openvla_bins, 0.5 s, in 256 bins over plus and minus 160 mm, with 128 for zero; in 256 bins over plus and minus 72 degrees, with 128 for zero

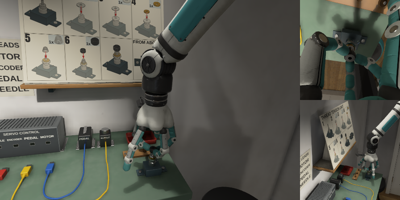R 9 150 500, -4 95 31, 89 18 -42, 17, tips 0 -16 132, 94 -30 144, 10 13 132, -10 13 132, -90 -29 145. Camera 368, 5 -95 -31

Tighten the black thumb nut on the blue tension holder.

128 128 128 129 125 127 30 128 124 130 128 128 128 131 132 131 125 132 131 128 128 128
